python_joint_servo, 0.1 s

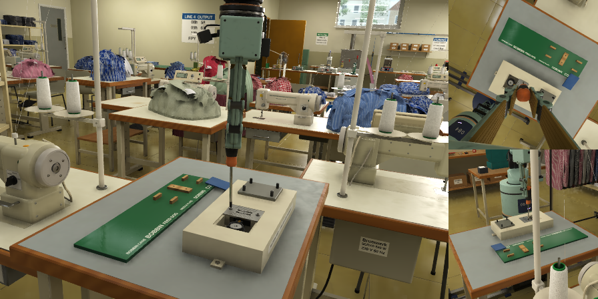R joints 20 23 115 0 43 -40, 636 -217 229, 0 0 -100, 35 -94 0, 32. Torso joints 153. Base. Camera 377 505 417, 35 -90 -28, -93 -38 5
arm.servo_j([0.345, 0.396, 2.002, 0.004, 0.744, -0.704])
arm.gripper.move(0.032)
torso.move(0.153)
base.move(0.000, 0.000, 0.000)

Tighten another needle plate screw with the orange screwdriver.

arm.servo_j([0.344, 0.394, 2.003, 0.004, 0.746, -1.051])
arm.gripper.move(0.000)
